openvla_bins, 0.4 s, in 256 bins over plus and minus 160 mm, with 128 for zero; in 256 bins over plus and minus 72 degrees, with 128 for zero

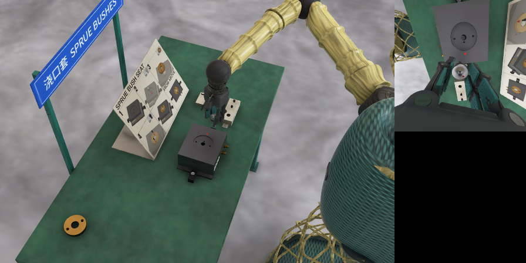R 67 -63 1697, -2 62 78, -72 -56 42, 34. Camera 1477, 2 -62 -78

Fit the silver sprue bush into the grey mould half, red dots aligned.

112 160 113 127 156 163 55
